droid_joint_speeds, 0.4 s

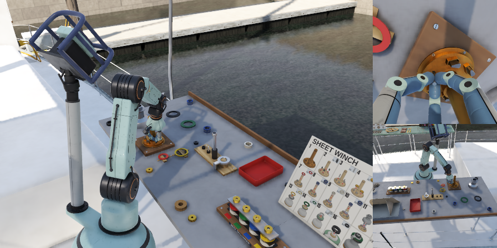R joints -23 4 114 9 41 -52, 384 210 59, 9 23 -97, 36 90 25, 3, tips 0 -10 146, 7 4 146, -10 5 146. Torso joints 140. Base. Camera -633 -838 941, 67 56 -49, 61 -79 -5

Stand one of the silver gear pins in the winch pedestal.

[-0.01, 0.02, -0.01, 0.00, -0.01, 0.01, 1.00, 0.000, -0.003, 0.002, 0.004, 0.003, 0.003, -0.006, 0.003, 0.005, 0.000, 0.000, 0.000, 0.000]
